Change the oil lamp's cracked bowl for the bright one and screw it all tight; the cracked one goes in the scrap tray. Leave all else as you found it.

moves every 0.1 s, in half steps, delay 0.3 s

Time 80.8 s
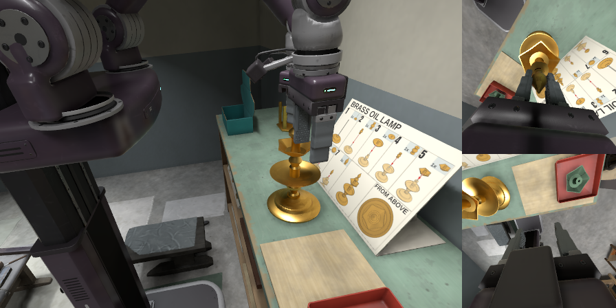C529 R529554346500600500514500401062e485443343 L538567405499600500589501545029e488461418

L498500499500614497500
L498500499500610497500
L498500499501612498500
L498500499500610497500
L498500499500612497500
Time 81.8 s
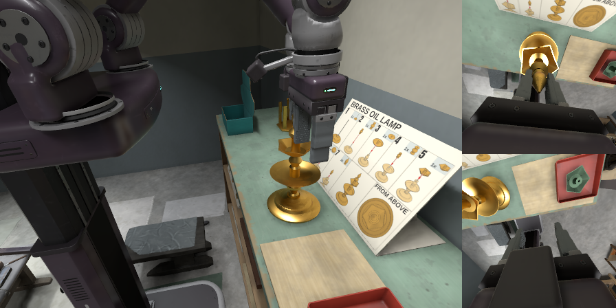C529 R529554346500600500514500401062e485443343 L538567405500600500501500400029e488462418

L497498500
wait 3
L497498500498454499510
L497500500498408499500
L497500500500390500500
L500498500500390500500
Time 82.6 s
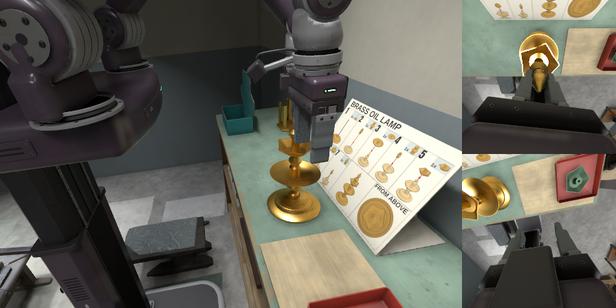C529 R529554346500600500514500401062e485443343 L538567405500600500501500400029e488461418

L500496500499390502500
L497498500497388500500
L496498502500388500500
L496498502500390500500
L497498500500392500500
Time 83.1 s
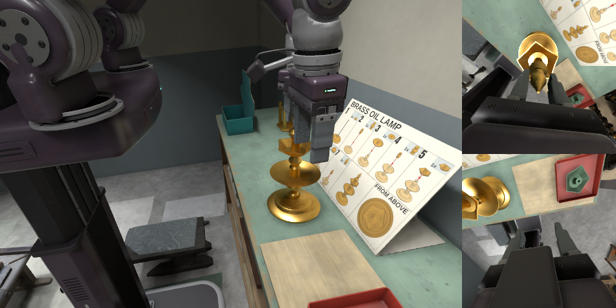C529 R529554346500600501514500401062e485443343 L539567405500600500586500449039e488462418

L497498500499390502500
L499498502497388500500
L498498503498390499500
L496498502500390500500
L497498500500392500500
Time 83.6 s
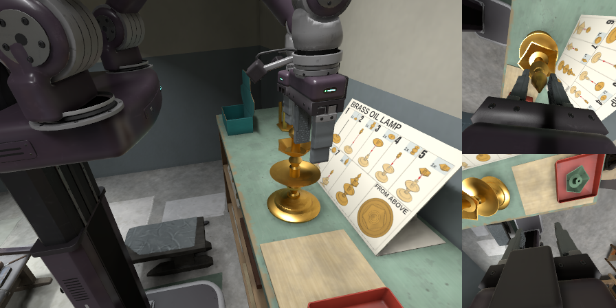C529 R529554346500600500514500401062e485443343 L538567405500600500587500549039e488462418

L498498499499390502500
L497498500497388500500
L498498503498390499500
L496500502500390500500
L497498500500390500500
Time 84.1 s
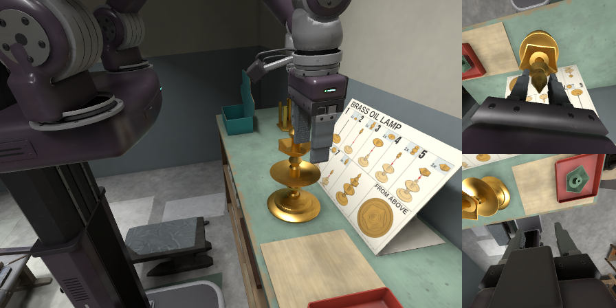C529 R529554346500600500514500401062e485443343 L538567405500600500502500600039e488462418

L497498500498390499500
L497498500498390499500
L499498502497390500500
L499498502497390500500
L497498500500390500500
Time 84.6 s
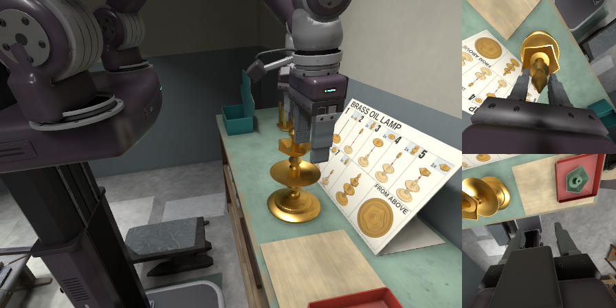C529 R529554346500600500514500401062e485443343 L538567405501600500415500552039e488461418

L497498500500390500500
L497498500498390499500
L496498502498388499500
L496498502500398500500
L497498500500436500500
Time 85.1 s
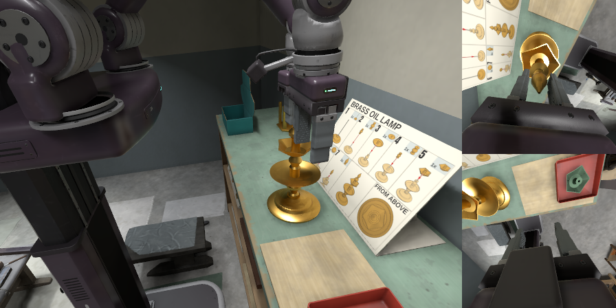C529 R529554346500600500514500401062e485443343 L538567405500600500412500453039e488462418

L497500500500478500500
hold
L499498502
L499498502500508500461
L498498503500546500500
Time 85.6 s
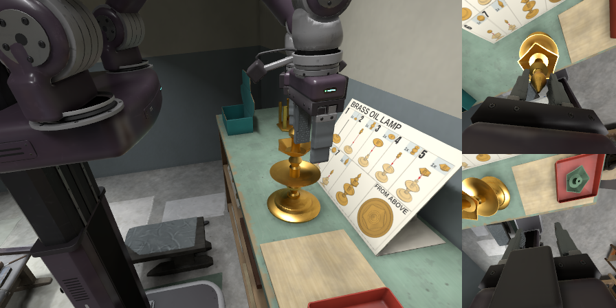C529 R529554346500600500514500401062e485443343 L538567405500600500454501411039e488462418

L498498503500588500500
L498498503500608500500
L498498503501612498500
L498498503501614498500
L499498504501612498500
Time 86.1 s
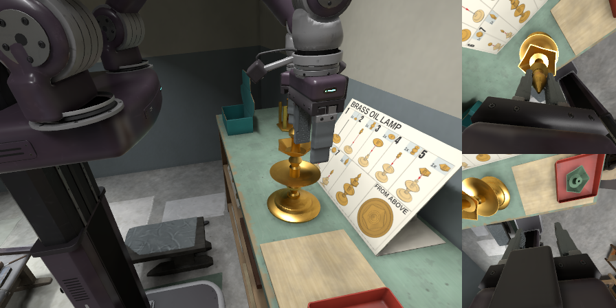C529 R529554346500600501514501401062e485443343 L538567405500600500421500439029e488462418

L499498504501612498500
L499498504501612498500
L500498503501612498500
L500498503501610498500
L500498503501610498500
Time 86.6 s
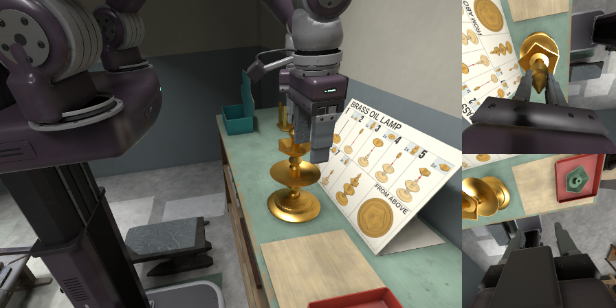C529 R529554346500600501514501401062e485443343 L538567405500600500408500539029e488462418

L502498504501612498500
L502498504501612496500
L500498503501610496500
L502498501501610498500
L502498501501612498500
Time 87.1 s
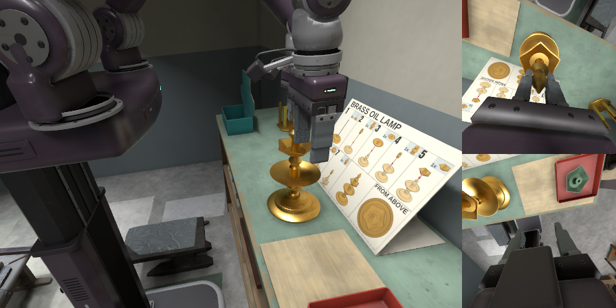C529 R529554346500600501514500401062e485443343 L538567405499600500487500599029e488462418

L502498501501610498500
L502498501501612498500
L502498501501612498500
L502498501501612498500
L500498500502612497500
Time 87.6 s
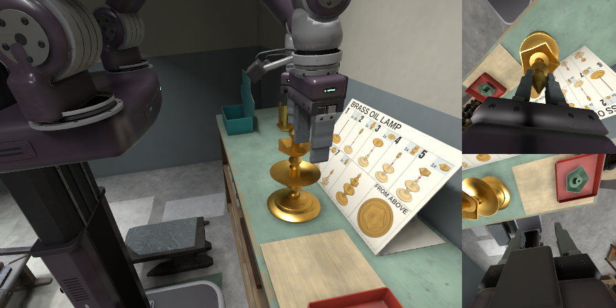C529 R529554346500600500514500401062e485443343 L538567405500600500579500561029e488462418

L500498500501612496500
L500498500500608497500
L500498500500612497500
L500498500500612497500
L499498502500612497500
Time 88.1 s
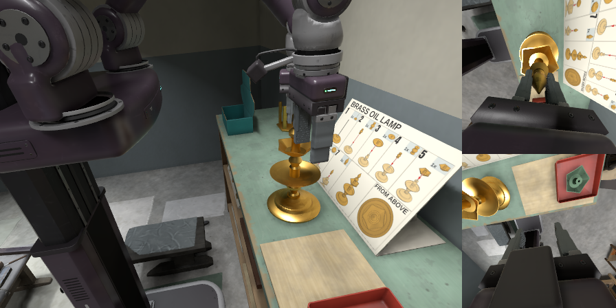C529 R529554346500600500514500401062e485443343 L538567405500600500593500463029e488462418

L499498502500612497500
L499498502500602497500
L499498502500564497500
hold
L499498502500504500500
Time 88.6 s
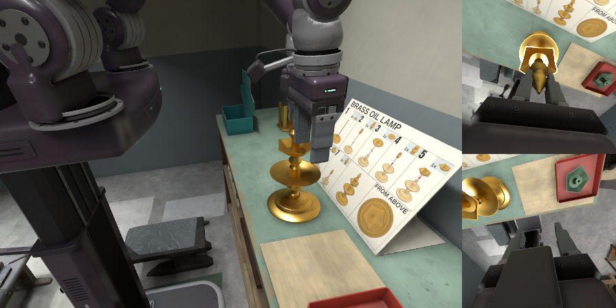C529 R529554346500600501514500401062e485443343 L538567405500600500514500401029e488462418

hold
hold
L499498502500452500510
L498496503500406500500
L496498502499392502500
